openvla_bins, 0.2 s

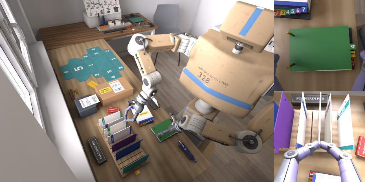R -60 166 942, -55 75 36, -51 -65 57, 0, tips 0 -7 145, 0 6 145. L 187 238 1002, -29 33 90, 86 -32 40, 126, tips 0 91 135, 0 -91 136. Base. Camera 914, 7 -69 -72

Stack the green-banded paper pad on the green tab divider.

131 113 115 128 128 128 0 128 122 133 128 136 136 124 118 110 139 122 128 255 128 128 128 128 128 128 128 128 128
